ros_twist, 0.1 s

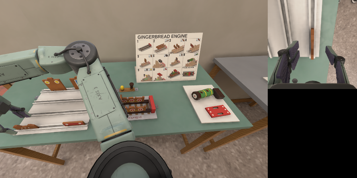R 468 481 66, 0 0 -100, -100 0 0, 66. Base. Head -5 48. Camera 234 -7 500, 67 -6 -74, -8 -100 0

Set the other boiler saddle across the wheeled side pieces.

twist: {linear: {x: -0.004, y: -0.001, z: -0.089}, angular: {x: 0.00, y: 0.00, z: 0.00}}
gripper: {position: 0.028}
cmd_vel: {linear: {x: 0.000, y: 0.000}, angular: {z: 0.00}}
head: {pan: 0.00, tilt: 0.00}
